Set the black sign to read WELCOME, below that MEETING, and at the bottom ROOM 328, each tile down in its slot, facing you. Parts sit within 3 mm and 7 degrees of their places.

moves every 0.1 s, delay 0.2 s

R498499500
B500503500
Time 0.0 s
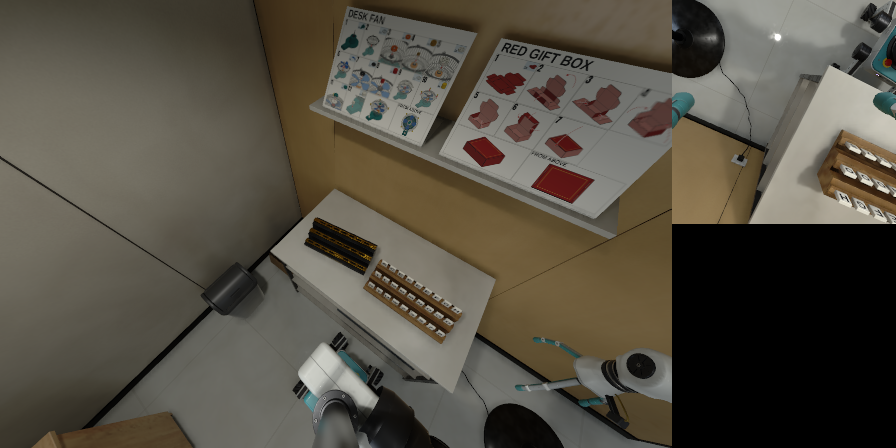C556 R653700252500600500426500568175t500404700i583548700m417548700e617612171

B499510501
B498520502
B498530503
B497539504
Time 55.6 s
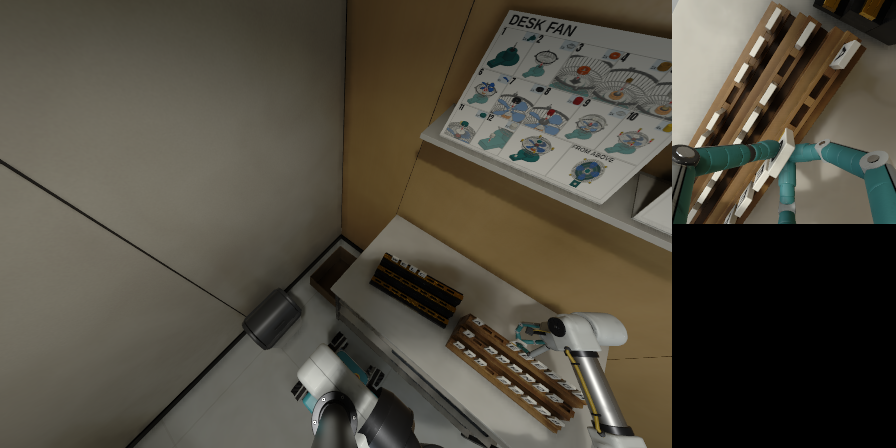C556 R662727279500600500562500578003t500490698i504506697m496506697e633661190

R451498556e503504548
R451498556500498500500
R451497557500498500500
R450498557501498500500
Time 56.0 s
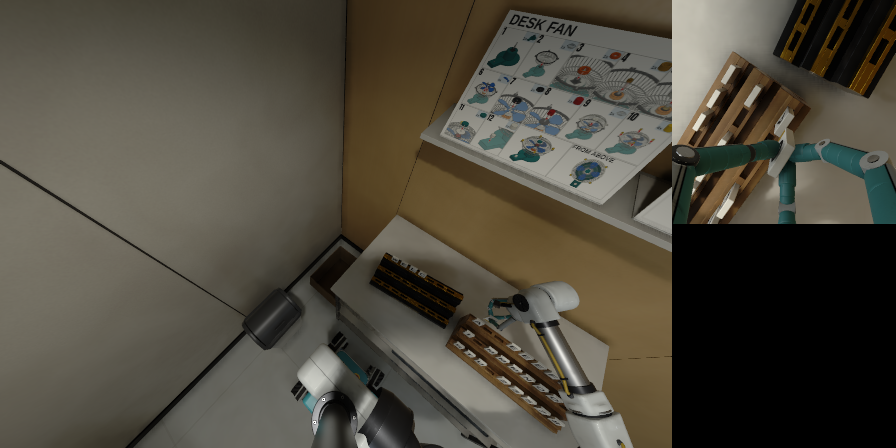C556 R645727300500600500561500579003t500490698i504506697m496506697e635664207

R450499556501498500500
R451501556501498500500e489503556
R452505555500498500500e485503558
R453509554500498500500e482504555
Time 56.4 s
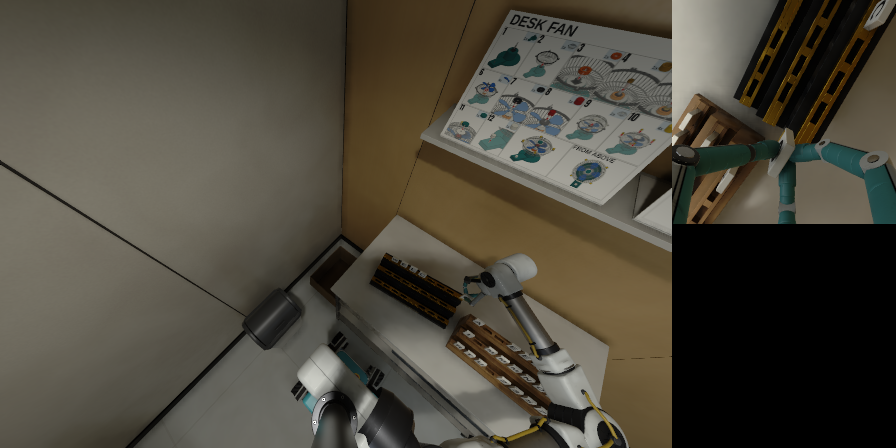C556 R628727320500600500559500581003t500490698i504506697m496506697e634666227

R458516547
R466521538501499500500
R478523523501499500500
R489521511
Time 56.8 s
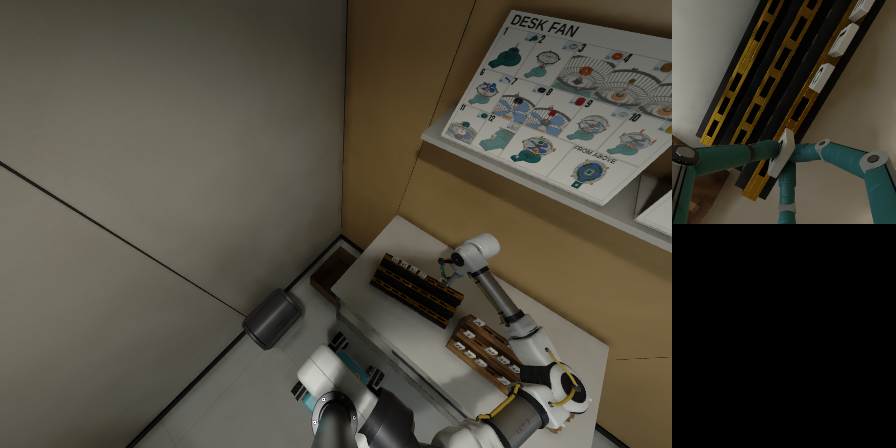C556 R612731338499600499557501582003t500490698i504506697m496506697e628667247

R496514503
hold
hold
hold
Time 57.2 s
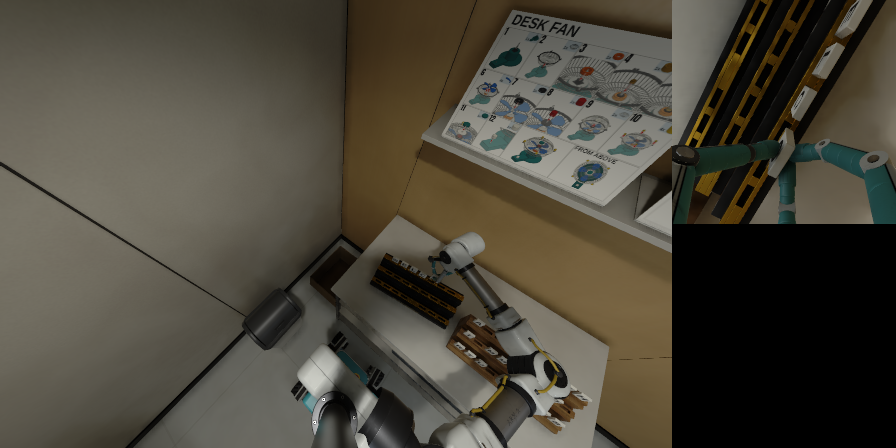C556 R609738343499600500556500583003t500490698i504506697m496506697e625671252

hold
hold
hold
R499500499
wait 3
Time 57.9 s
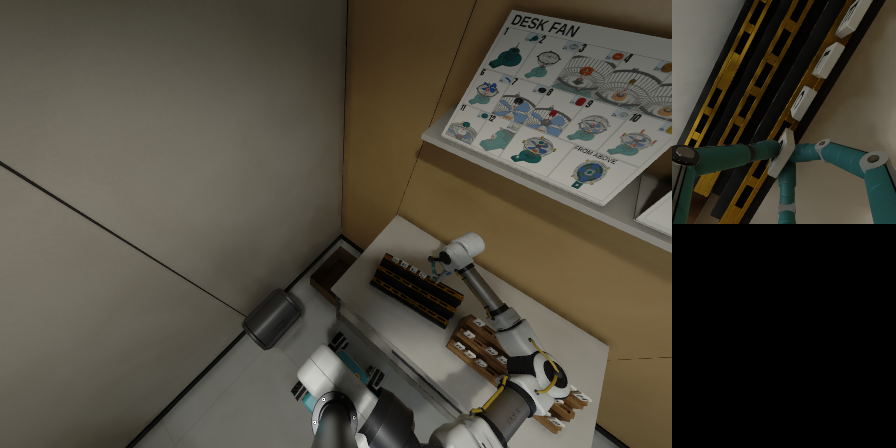C556 R609739343499600500556500583003t500490698i504506697m496506697e625672252

R498499500
R497501500499499500500
R496503500499498500500
R496504500499498501500
R497505500
R498505500
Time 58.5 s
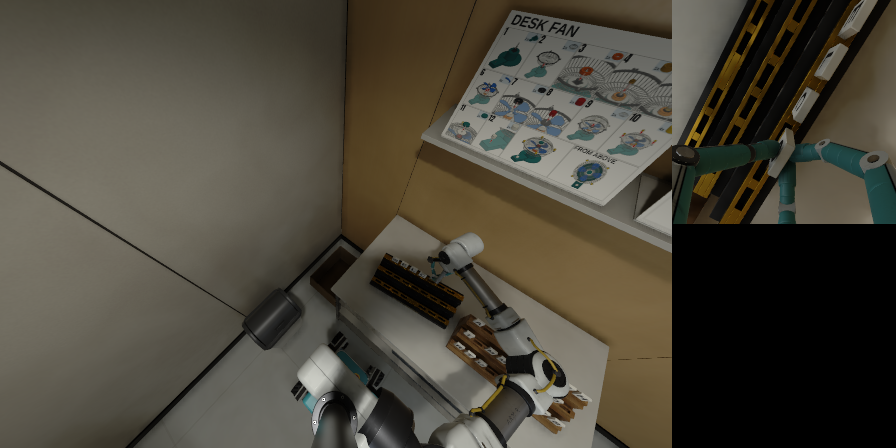C556 R608740343499600500555501583003t500490698i504506697m496506697e625672253

R498505500
R498504500
R499504500
R499505500
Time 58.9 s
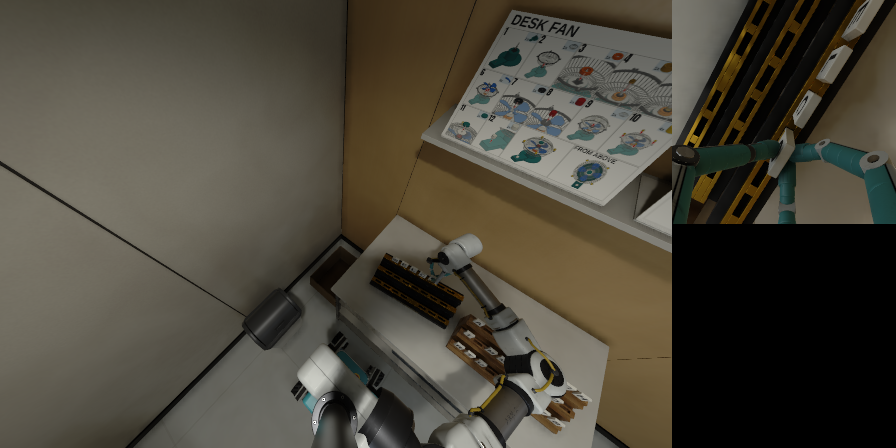C556 R608742343498600499555502584003t500490698i504506697m496506697e625673253

R499505500
R498505500
R498504500
R498504500
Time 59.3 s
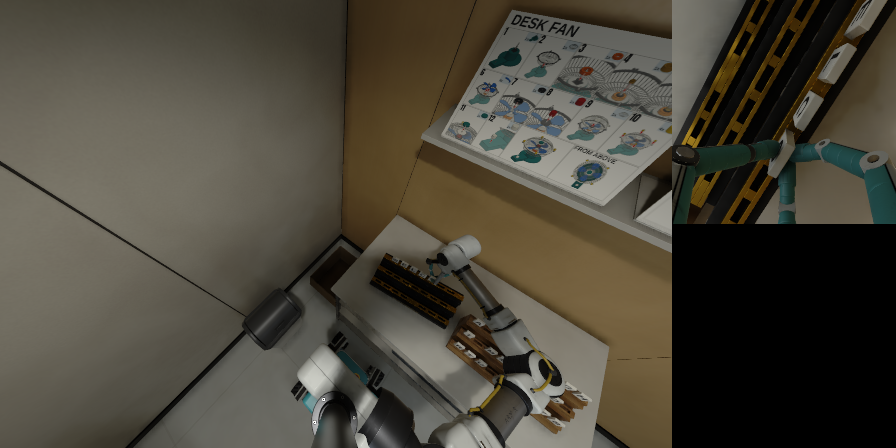C556 R608744343498600499555502584003t500490698i504506697m496506697e624674253

hold
hold
hold
R499498500t500521492i479483488m521484488
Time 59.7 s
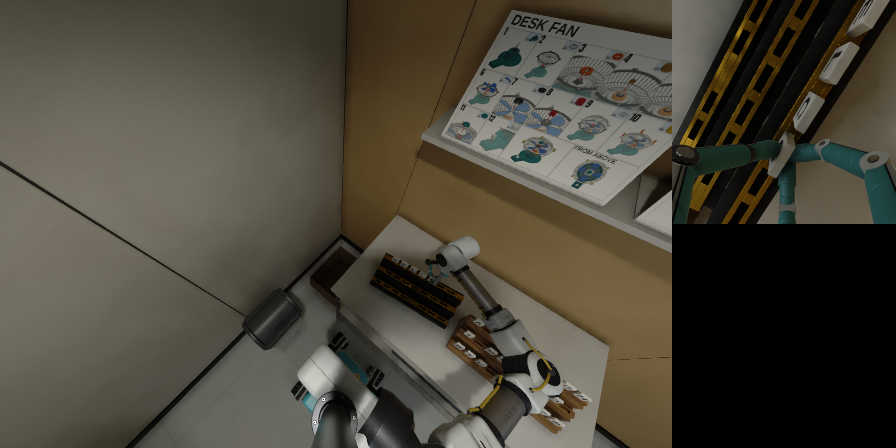C556 R608745343498600499555501584003t500490698i504506697m496506697e624675253

Rt500508497i492493496m508494496
Rt500499500i501500500m499500500
R498498500t500499500i501501500m499501500
Rt500499500i501501500m499501500
R498496500t500499500i501501500m498501500
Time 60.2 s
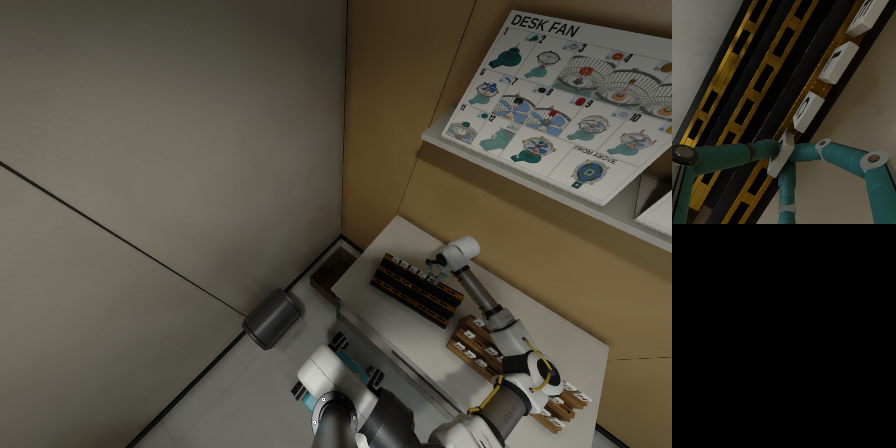C556 R608745343498600499555502584007t500488699i505507698m494507698e624675253

R499487500t500495500i506502500m495502500
R500477498t500487500i515506501m488505501
R504470493t500483500i518507501m483507501e507484494
R510470484500501499500i515506501m485506501
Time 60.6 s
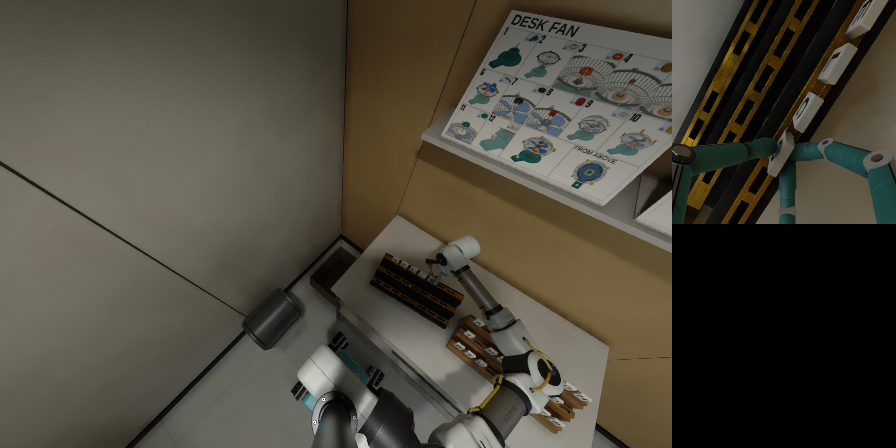C556 R608744343498600499555502584011t500486699i507508698m492508698e624674253

R521475469t500494501m490504501
R531481456501502499500
R539489445500503499500
R542494441500503500500i501500500
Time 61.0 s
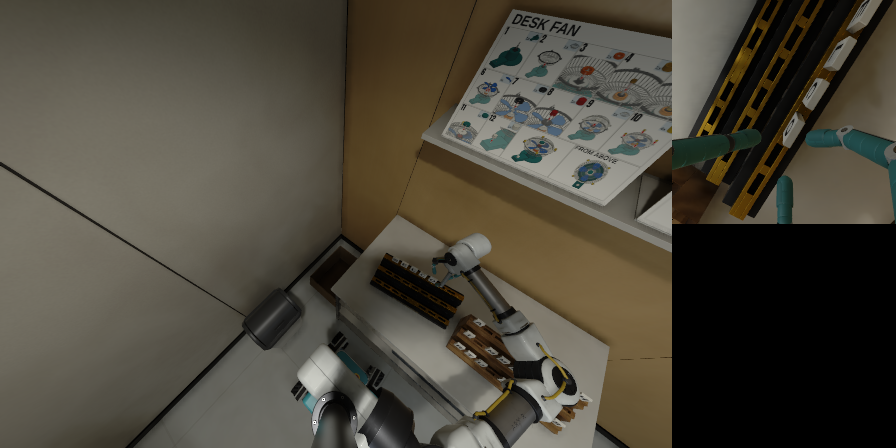C556 R612734338499600500555501583047t500469699i525515699m475515699e628669247

R542498440500503500500e514496438
R542500440500503500500e510495438
R542502440499503500500e506495439
R542502441499503500500e503494442
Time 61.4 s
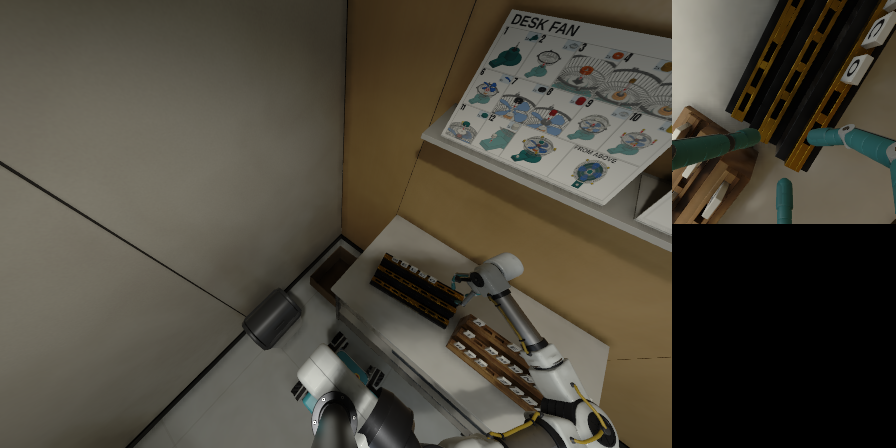C556 R629731315500600501558499581049t500469700i527516699m473516699e635667220

R542503441499503500500
R543502441500504500500
R543503440500504500500
R543504441500503499500
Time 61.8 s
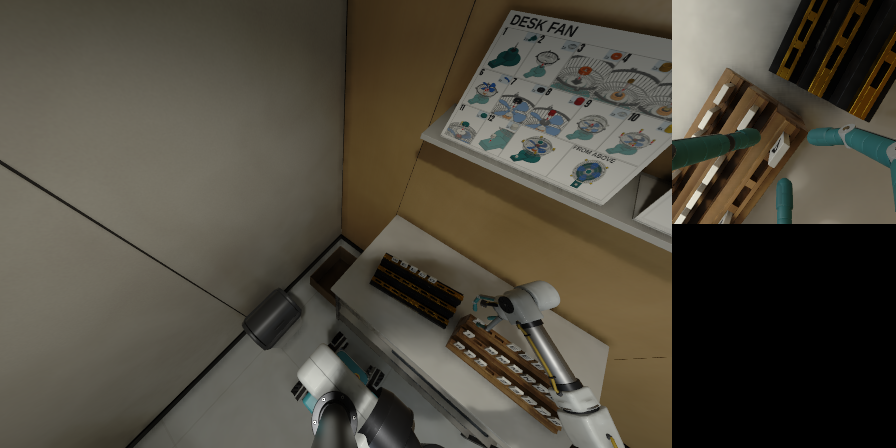C556 R642733296500600500561500579049t500469700i527516699m473516699e635666205

R542508441499503499500
R541512443499503499500
R536517450500503500500
R529522458500502500500
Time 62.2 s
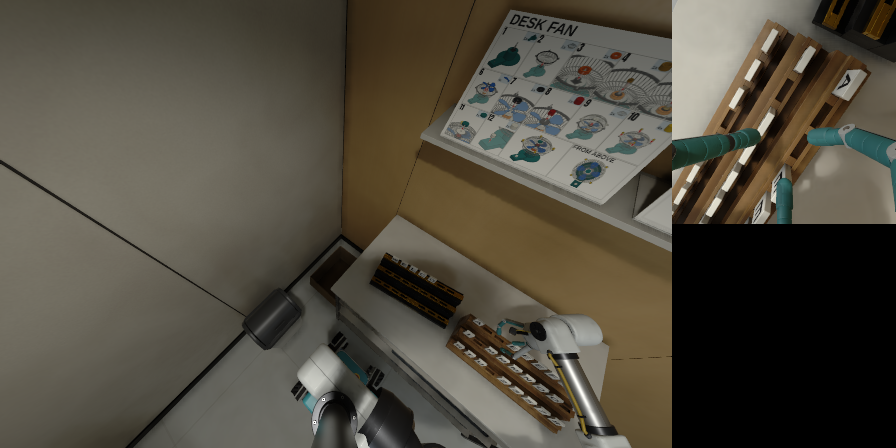C556 R658735275500600501564500577049t500469700i527516699m473516699e632664186

R519523473
R510521485e497499492
R502513494e499499497
hold
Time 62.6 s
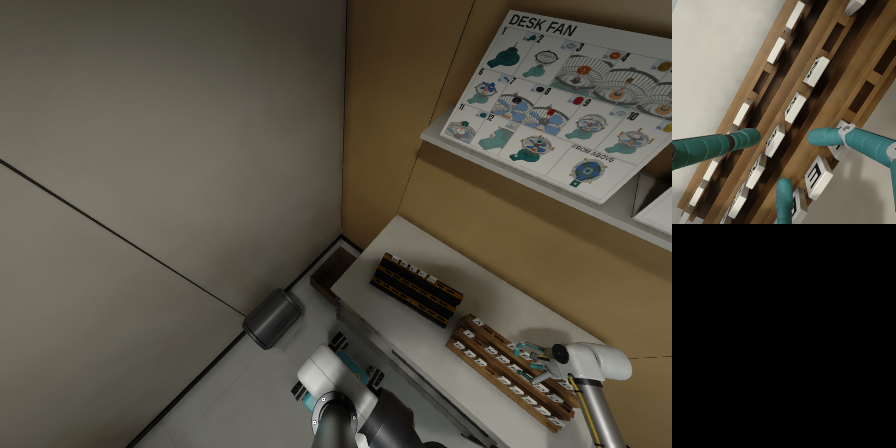C556 R670742259499600501567500575049t500469700i527516699m473516699e629664177

hold
hold
hold
hold
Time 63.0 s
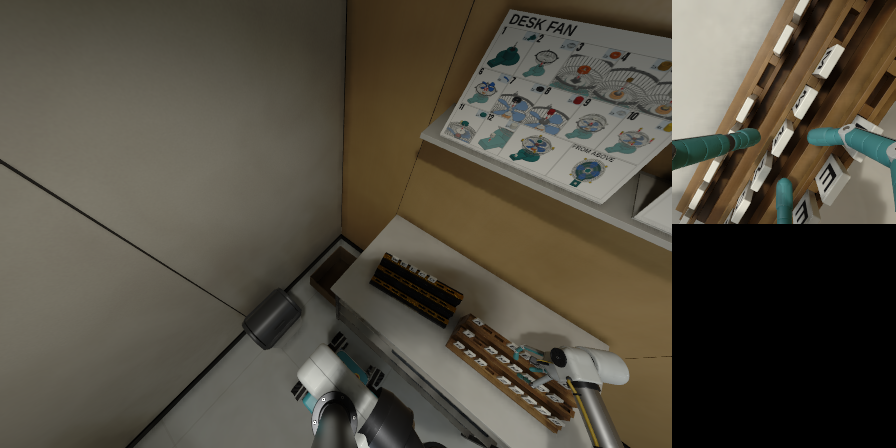C556 R670746258500600500567500575049t500469700i527516699m473516699e629663176

hold
R499498501
hold
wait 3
R497507500500501500500t500506500i496497500m504497500
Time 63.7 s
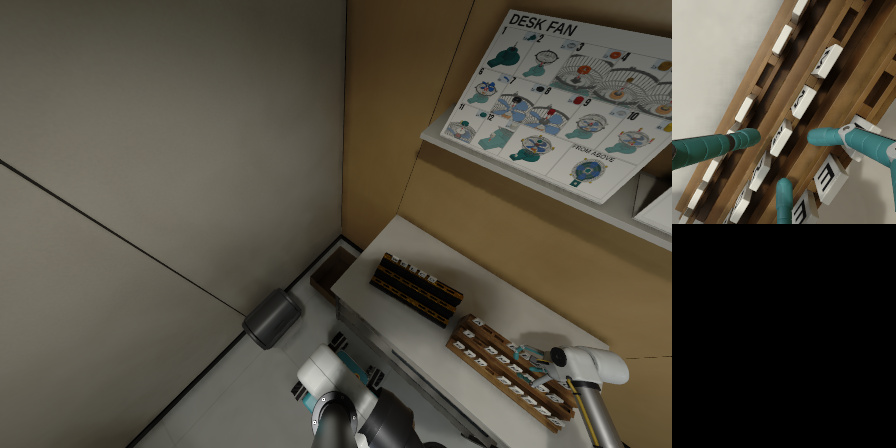C556 R671746258500600500567500575049t500469700i527516699m473516699e629664176

R497515500t500512500i491495500m509494500
R497520500t500513499i490494500m510494500
R498519500t500513499i490494500m510494500
R498514500t500511500i490494500m510494500
R498508500t500504500i492495500m509495500
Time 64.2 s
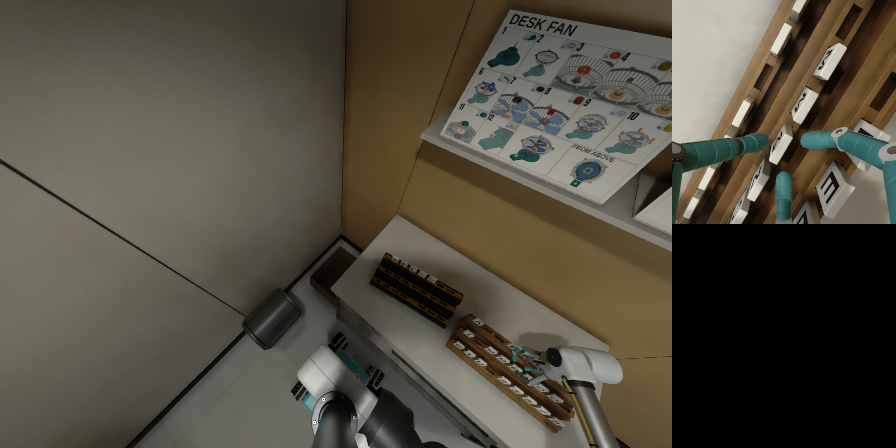C556 R670751258499600500567500574027t500481699i518510699m482510699e629665177

R498503500i496498500m504498500
R498501500t500506498i495496498m505496498
Rt500520493i483489492m517489492
Rt500530487i470481483m530481483
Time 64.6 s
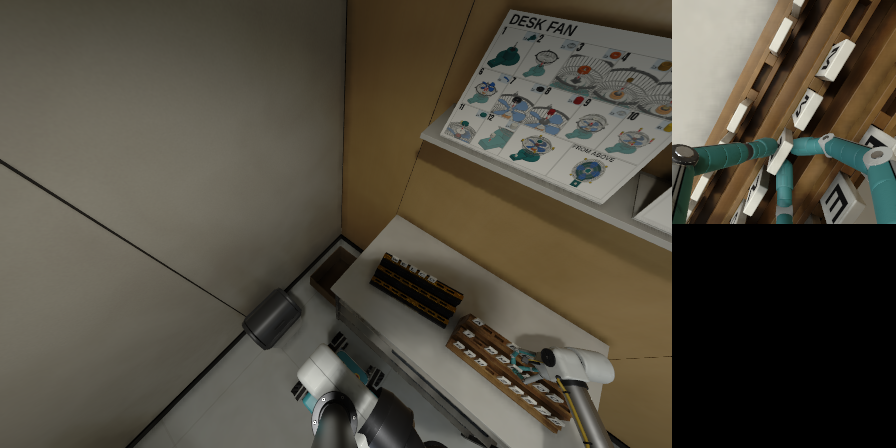C556 R670754258500600500567500574012t500486700i510506699m490506700e629666177

Rt500532485i468478480m532478480
R499497500t500530487i474478484m525478484
R499489500t500528488m524477484
R498479500t500529487i474476483m525476483
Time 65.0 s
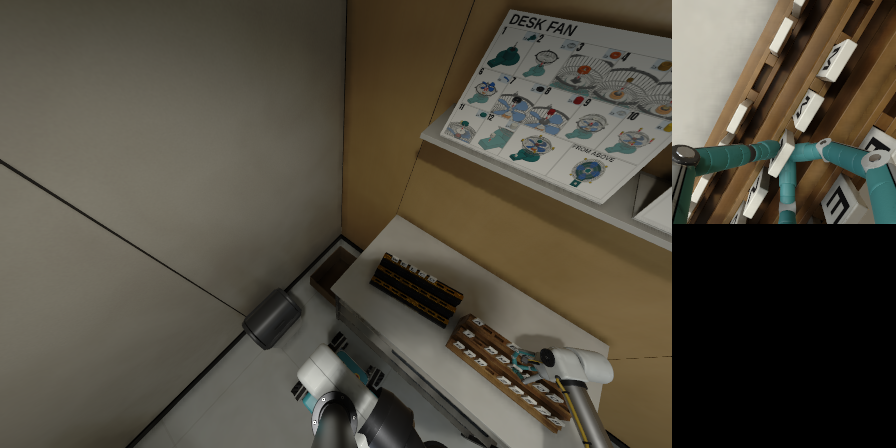C556 R670755258499600500567500574004t500491698i504506697m496506697e629666177

R497465502
R494455506i475475484m525475484
R487451518500499500500
R478455530500498500500
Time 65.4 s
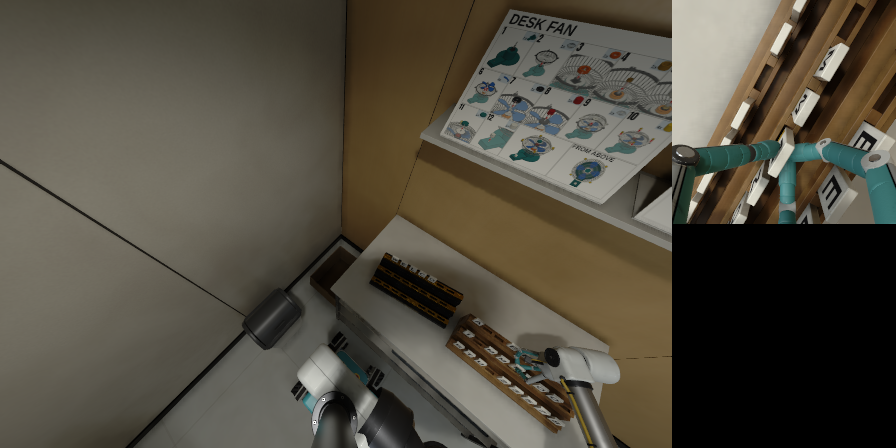C556 R670749258500600500567500574003t500490698i504506697m496506697e629665176

R470463544i476475484m523475484
R464472553499497500500e511499537
R460480558499497500500i477475485m522475485e511500543
R458486560500497500500e510501548
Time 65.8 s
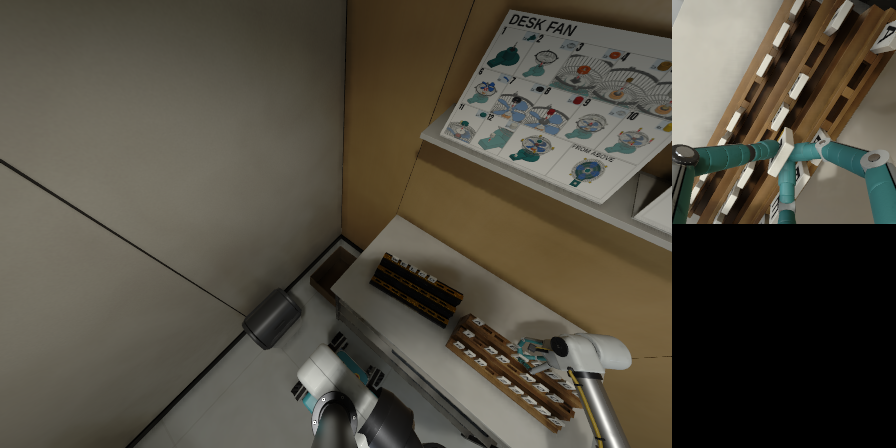C556 R664733268500600501566499575003t500490698i504505697m496506697e631663181

R457490560500497500500
R457492560500497500500i478475485m521475485
R458493561500497500500
R458494561501497500500i479475486m520475486
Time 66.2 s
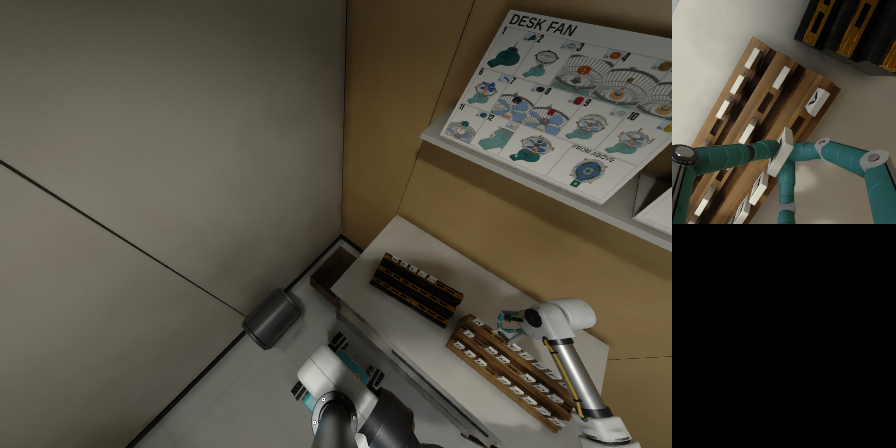C556 R650728289500600500563500577003t500490698i504505697m496505697e635663199

R458496561501497500500e496503558
R458499560501497500500e493501558
R458504559500497500500i480475486m519474486
R460509557500497500500
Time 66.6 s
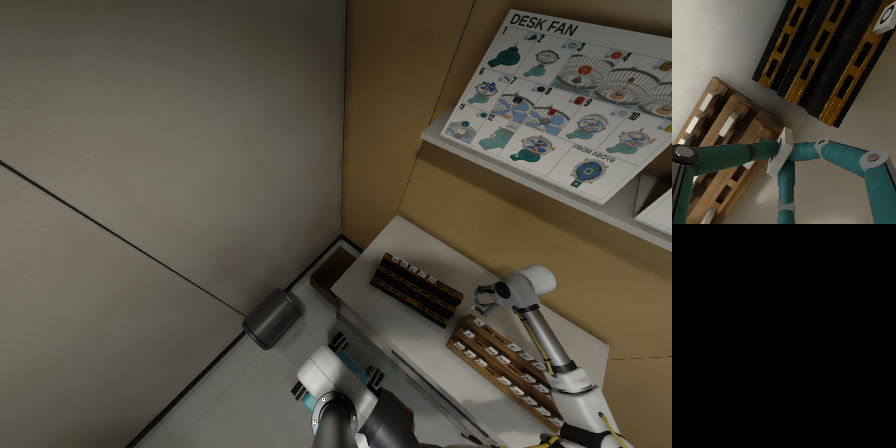C556 R635726311500600500560500580003t500489698i504505697m496505697e635665220

R466518548501497500500
R474525536i481474486m518474486
R484526521
R492522510
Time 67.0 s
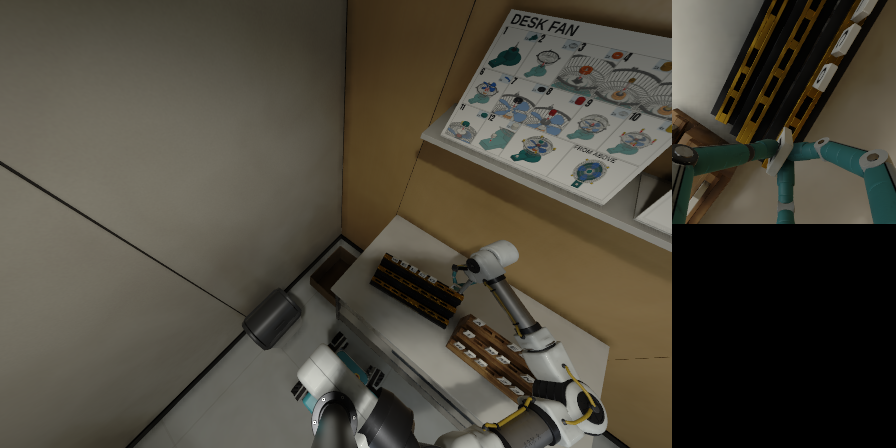C556 R622729331500600500557501582003t500489698i504504697m496504697e631666240

R496514503t500532486
hold
Rt500533485i482473485m517473486
hold
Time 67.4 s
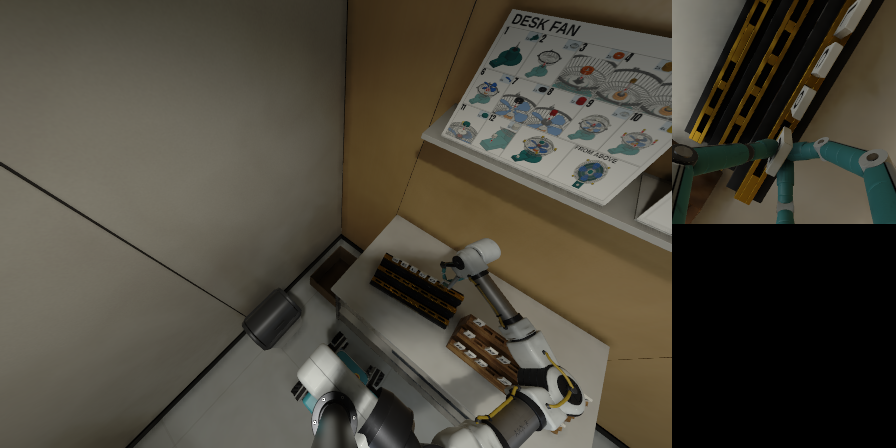C556 R618738337500600500557500582003t500489698i504504697m496504697e629671245

hold
Ri483473486m516473487
hold
R499499499
hold
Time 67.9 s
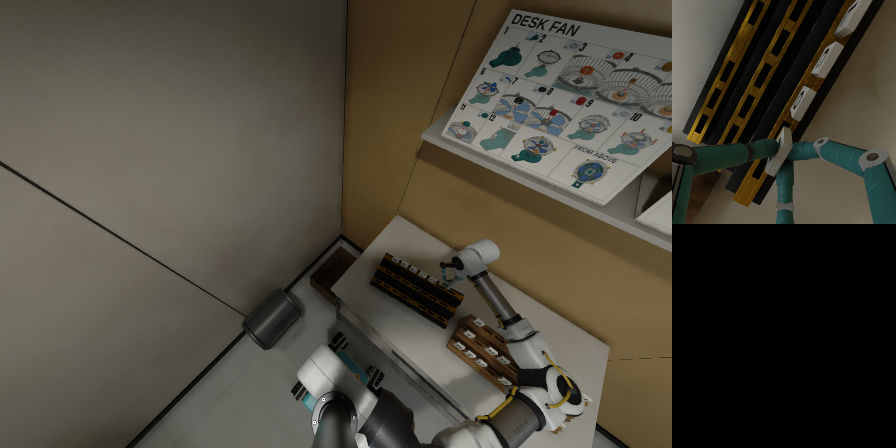C556 R618738337500600501557500582003t500488698i504504697m496504697e628671245

hold
hold
R498499500
R498501501499499500500
R497503502
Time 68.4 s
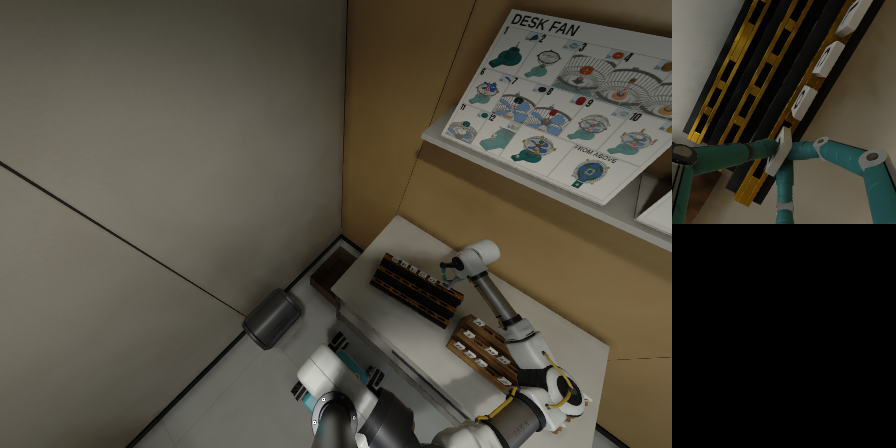C556 R618738336500600501557500582003t500488698i505504697m496504697e629671245

R497505502499499500500
R498505501499499500500
R499505500
R499504500
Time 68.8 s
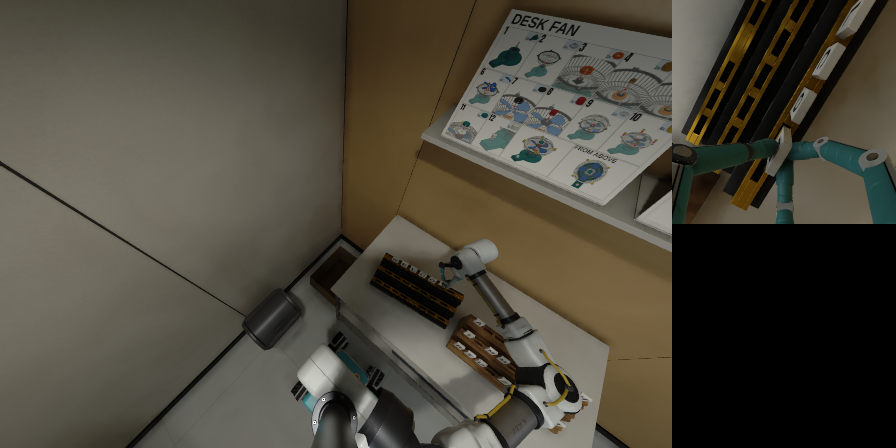C556 R618740337499600500556501583003t500488698i505504697m496504697e628672246

R498504500
R498504500
R498505500
R499505500
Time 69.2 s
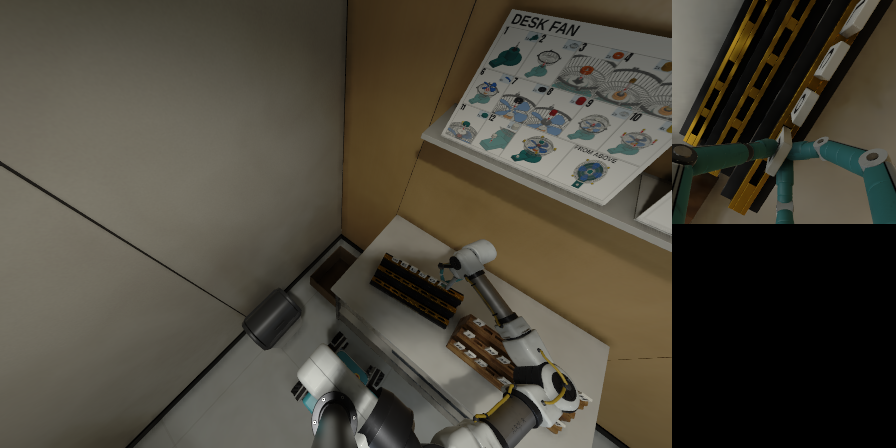C556 R618742337499600499555501583003t500488698i505504697m496504697e628673246

R499505500
R499504500
R498503500
hold
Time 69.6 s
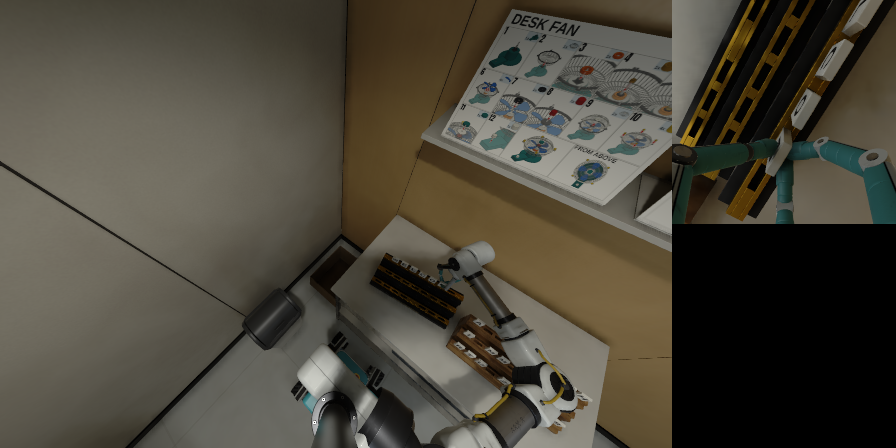C556 R618744337499600499555501583003t500488698i505504697m496504697e627674246

Rt500534484i484473486m515473487
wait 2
Rt500525490i487482491m512483492
R499498500t500507498i497494498m503494498
Rt500499500i501500500m499500500
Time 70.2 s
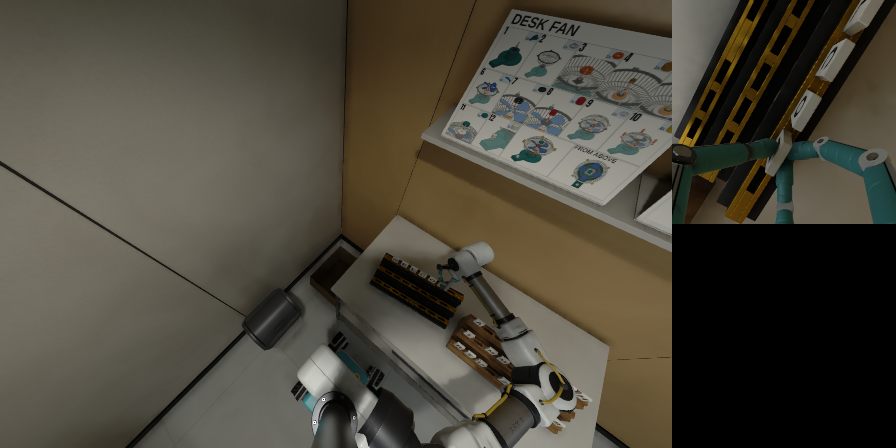C556 R618745337499600499555501583003t500488698i505503697m495503697e627674246

Rt500499500i501501500m499501500
Rt500499500i502501500m498501500
R498496500t500499500i502501500m498501500
R498488500t500494500i509504501m491504501e502492499
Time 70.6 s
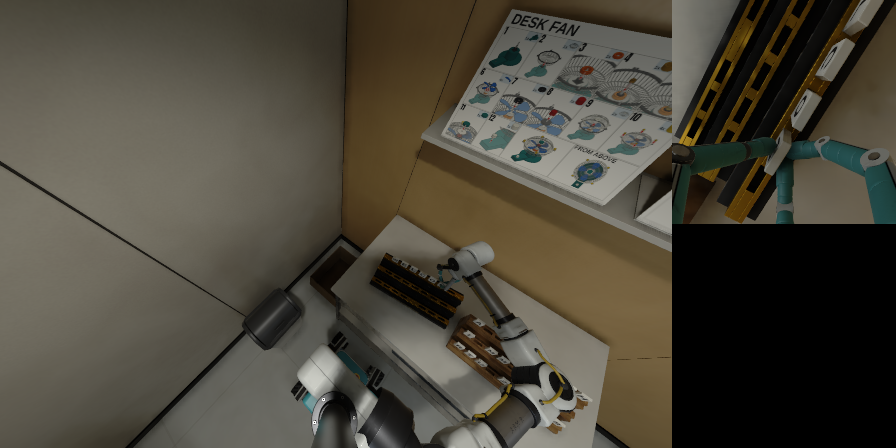C556 R618745337499600499555501583007t500485699i506505698m494505698e627674246

R499478499t500486500i515507501m485507501
R504470494t500483500i518509501m482509501
R511468486500501500500t500489501m487507501
R523472472501502500500t500497501i507504501
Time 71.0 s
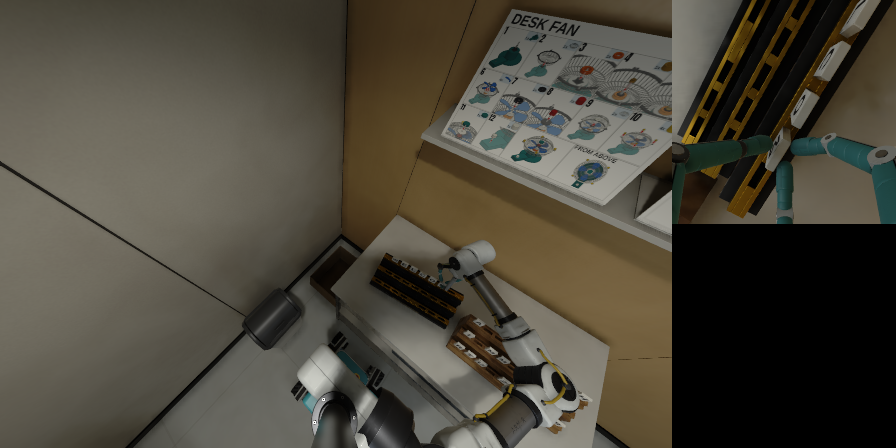C556 R618741337499600499555501583023t500479699i514509698m486509699e628672246

R534477461501502500500t500501500
R542484451500502500500
R546489448500503499500e513491448
R547493446
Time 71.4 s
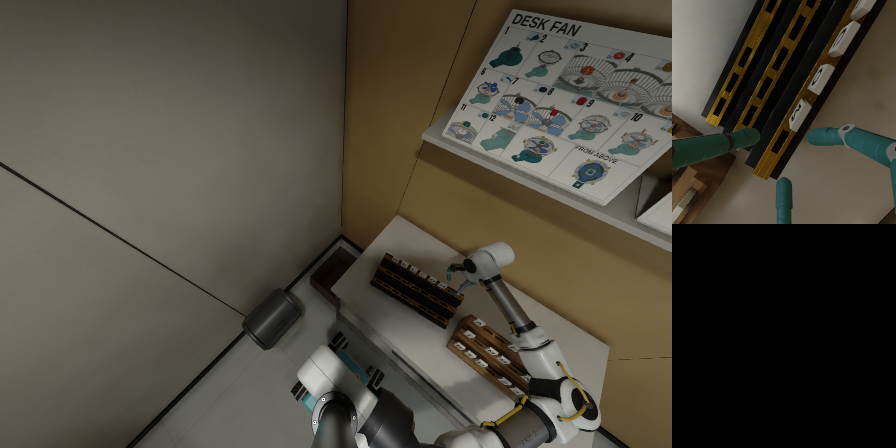C556 R626732329499600500557500582049t500468700i527516699m473515699e632668237

R547495446500503500500
R547496446499503500500
R547497447499503500500
R547497447499503500500
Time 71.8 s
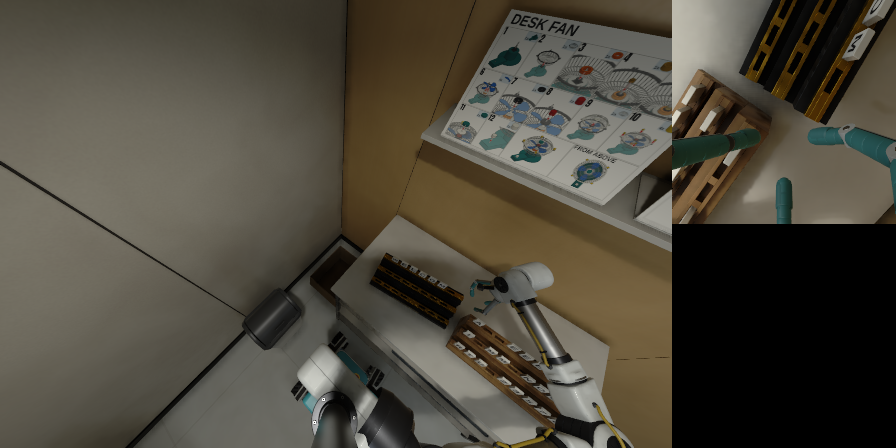C556 R643729310500600501559499581049t500469699i527516700m473516699e636665218

R547497446500503500500e498492456
R547497446500503499500
R547498446500503499500
R546501447500503500500
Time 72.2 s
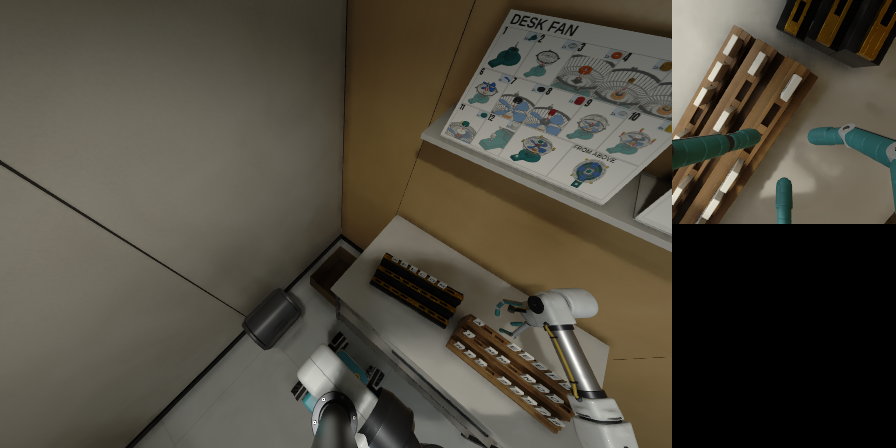C556 R660728291499600500562500578049t500469699i527516700m473516699e635664202

R546504448499503500500
R541508453499503499500
R534512460
R523516473500502499500
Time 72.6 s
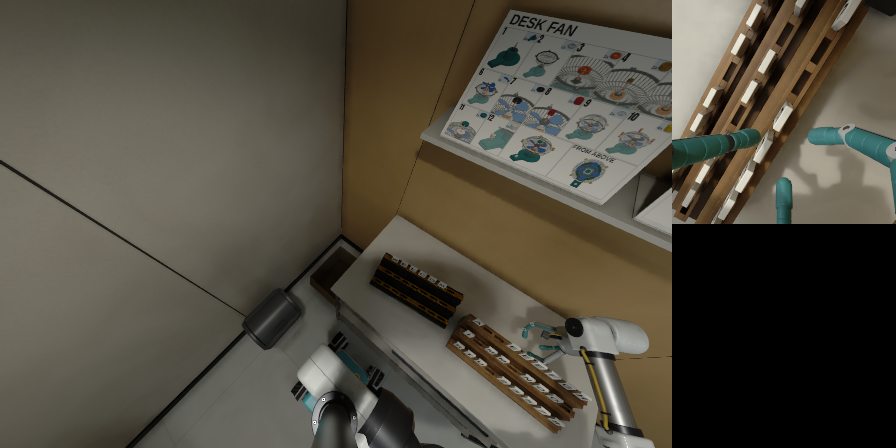C556 R677729271499600501565500576049t500469699i527516700m473516699e633662190

R513516484
R504511493
R500504498
hold
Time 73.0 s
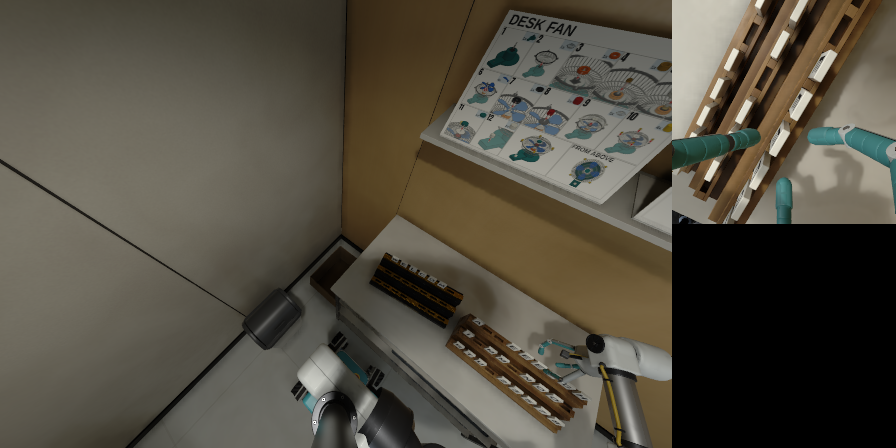C556 R688735260500600500567500574049t500469699i527516700m473516699e632663185

hold
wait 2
R498498501
hold
hold
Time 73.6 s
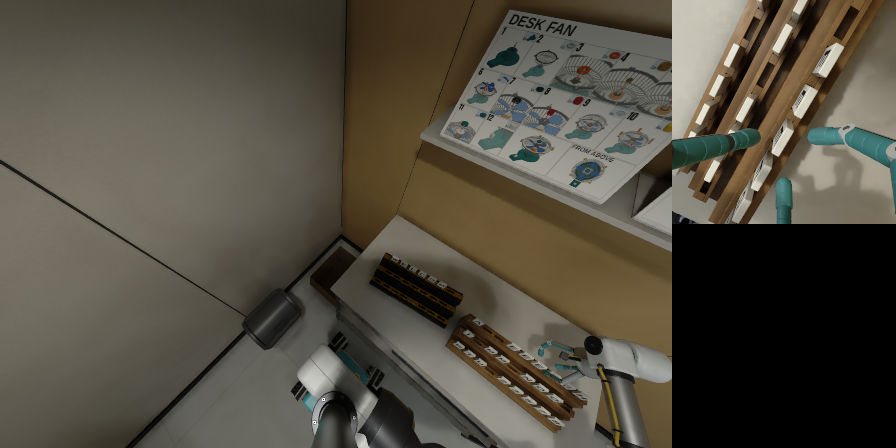C556 R688736260500600500567500574049t500469699i527516700m473516699e632663185

hold
R498506500t500502500i497499500m502499500
R497514500t500508500i493496500m507496500
R497520500500499500500t500511500i490494500m510494500e501504503
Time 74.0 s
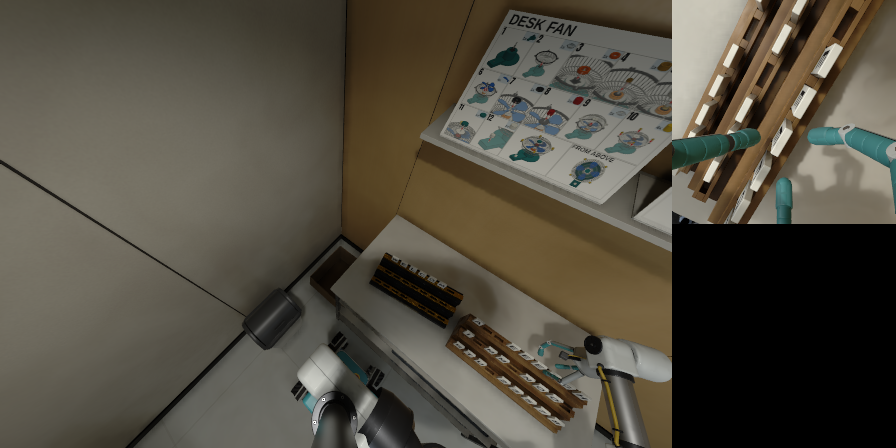C556 R688736260500600500567500574049t500469699i527516700m473516699e632663186

R498520500t500511500i490494500m510494500
R498514500t500511500i489494500m510494500
R498508500t500511500i490494500m509495500
Rt500507498i490494497m510494497
